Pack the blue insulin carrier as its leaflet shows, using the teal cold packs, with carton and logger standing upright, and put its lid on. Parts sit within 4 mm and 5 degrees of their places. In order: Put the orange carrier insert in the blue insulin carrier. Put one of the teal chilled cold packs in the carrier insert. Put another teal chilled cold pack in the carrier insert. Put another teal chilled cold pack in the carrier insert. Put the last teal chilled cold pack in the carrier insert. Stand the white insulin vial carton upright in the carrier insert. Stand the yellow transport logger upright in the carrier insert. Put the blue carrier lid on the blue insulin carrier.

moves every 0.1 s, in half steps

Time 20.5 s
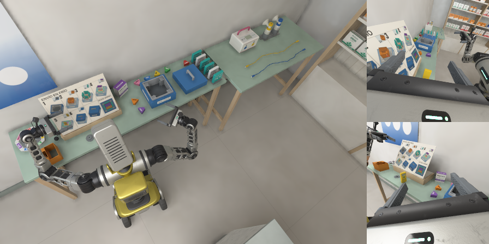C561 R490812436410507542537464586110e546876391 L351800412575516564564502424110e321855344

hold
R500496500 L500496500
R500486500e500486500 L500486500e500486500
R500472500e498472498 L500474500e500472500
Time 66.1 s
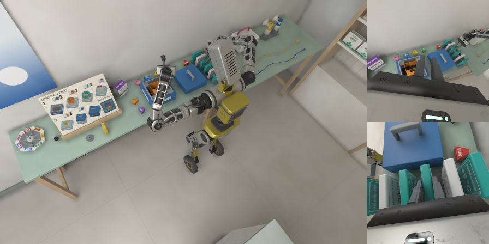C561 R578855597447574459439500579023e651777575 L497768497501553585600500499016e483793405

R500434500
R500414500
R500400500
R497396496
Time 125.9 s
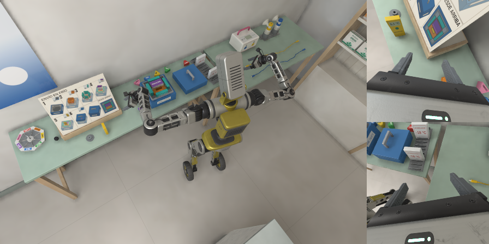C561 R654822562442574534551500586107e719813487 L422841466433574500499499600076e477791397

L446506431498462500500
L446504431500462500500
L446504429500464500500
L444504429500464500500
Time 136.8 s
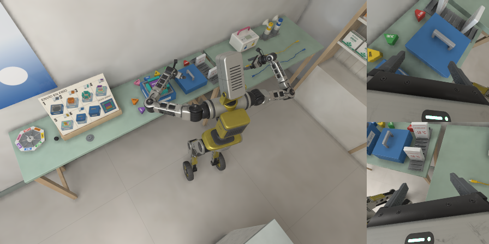C561 R654822562442574534551500586107e719813487 L522841545535576555584500446110e474809449

L544506527500538502500
L544504527500536502500
L544504527498536500500
L544504527498532500500
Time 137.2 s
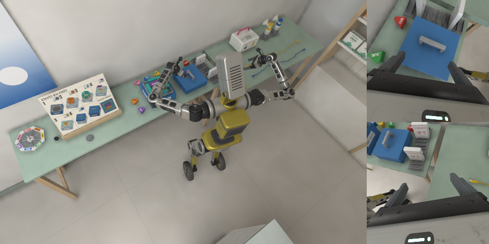C561 R654822562442574534551500586107e719813487 L532842550549576542566500425110e479811461

L542506527500526500500
L535504522500518500500
L523502516
L512500508
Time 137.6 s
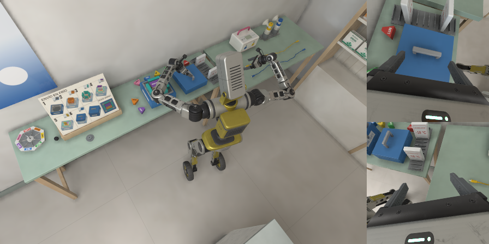C561 R654822562442574534551500586107e719813487 L539843555554577535554499416110e485812469

L503500504
hold
hold
hold
L509516504
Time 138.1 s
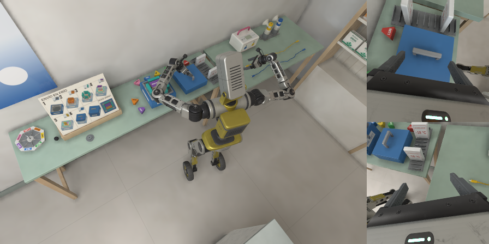C561 R654822562442574534551500586107e719813487 L540843556554577535555500416110e485812470

L518532511502502502500
L525544516
L525546516
L519536513
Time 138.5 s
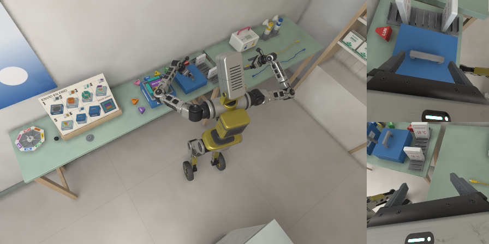C561 R654822562442574534551500586107e719813487 L544850558554577535554501416110e488816473

L514522508
L507512505
hold
hold
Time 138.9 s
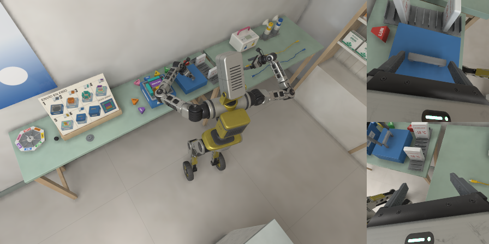C561 R654822562442574534551500586107e719813487 L546855560554577535554501416110e490818474

hold
L502508502
L507516505
L509520506498500498500
L507514505
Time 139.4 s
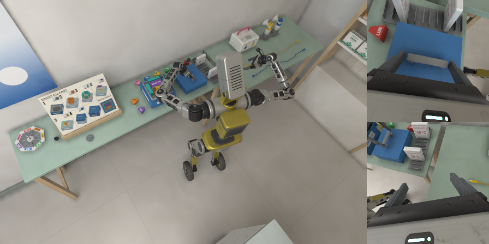C561 R654822562442574534551500586107e719813487 L547857561554577535554500416110e491819475

L505508503
L502504502
hold
hold
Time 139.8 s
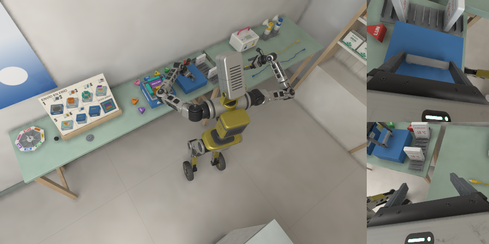C561 R654822562442574534551500586107e719813487 L548859561554577534554500416110e491819475

L500500500500498500460
L500500500500498500460
L500500500500500500460
L500500500500500500490
L500496500500500500490
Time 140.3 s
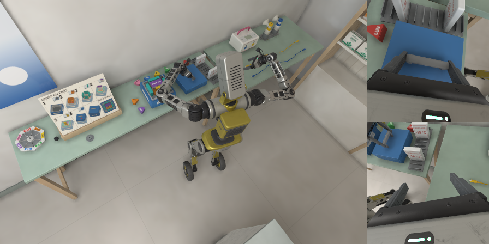C561 R654822562442574534551500586107e719813487 L548859561554577535555500416100e491819475

L500482500500500500490
L500458500
L500428500
L500406500
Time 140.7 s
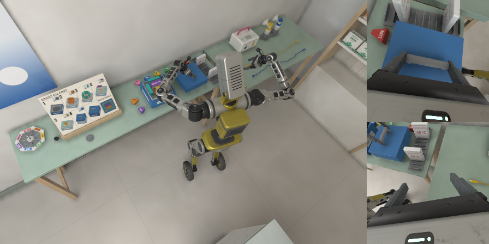C561 R654822562442574534551500586107e719813487 L548851561554577535555499416100e491816476

L500394500
L498390498502496500500
L484406491502484500500
L466426484500474500500
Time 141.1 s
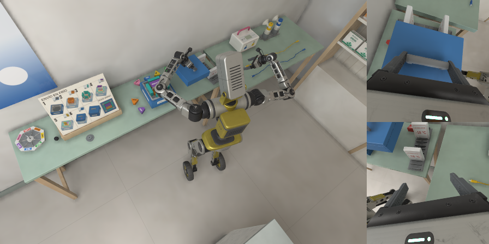C561 R654822562442574534551500586107e719813487 L547829560552577538559500419100e489806476

L453452478500468500500
L449470475500464498500
L444486472500462498500
L442492470500464500500e465486443
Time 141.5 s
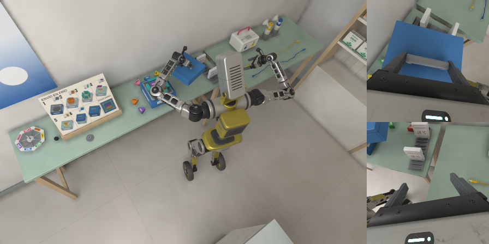C561 R654822562442574534551500586107e719813487 L535821555540577550579499439100e481802467

L441498468500464500500
L441498468500464500500
L441500468500464500500
L441498468500464500500
